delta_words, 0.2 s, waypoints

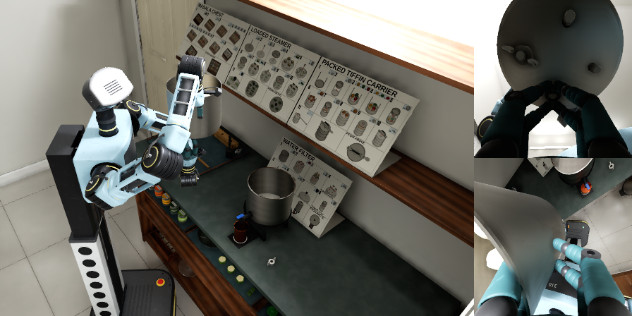R -116 706 1129, -2 95 30, 7 30 -95, 0, tips 18 -7 129, 19 7 131, -19 8 131, -19 -5 130. L -158 837 1183, 0 -100 1, -66 1 75, 0, tips 18 7 131, 19 -7 131, -19 -8 130, -19 7 130. Base. Camera 1317, 3 62 78, 100 -5 0

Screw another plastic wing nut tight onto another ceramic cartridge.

R left 1 up 5 tipaway 2t500526482i500459465m500460467r500539465 L left 1 near 1 cw 19t500486493i500523487m500522487r500479488 B500500499
